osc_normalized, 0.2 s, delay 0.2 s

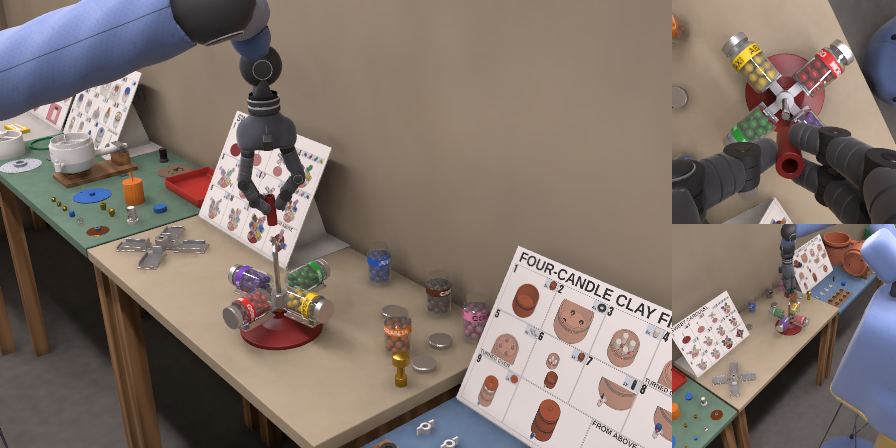R 721 -263 278, 0 0 -100, -85 52 0, 7, tips 0 -16 176, 15 13 178, -15 15 178. Base. Camera -6 -1582 899, 50 76 -41, 82 -57 -5

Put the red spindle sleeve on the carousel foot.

[-0.011, -0.019, -0.102, 0.008, 0.013, 0.000, 1.00, 0.000, 0.000, 0.000, 0.000, 0.000, 0.000, 0.000, 0.000, 0.000, 0.000, 0.000, 0.000]
